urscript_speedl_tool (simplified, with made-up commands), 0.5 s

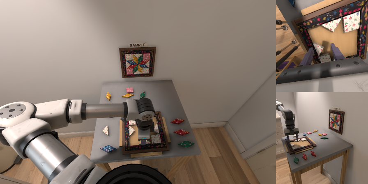R 24 597 279, 0 100 1, 0 -1 100, 57. Base. Head -4 46. Camera 642, 0 72 70, 100 0 0

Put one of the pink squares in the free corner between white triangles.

speedl(in_tool([0.170, 0.170, 0.002, 0.00, -0.01, 1.16]), a=5)
rq_move(122)
set_base([0.000, 0.000, 0.000])
set_head([0.00, 0.00])
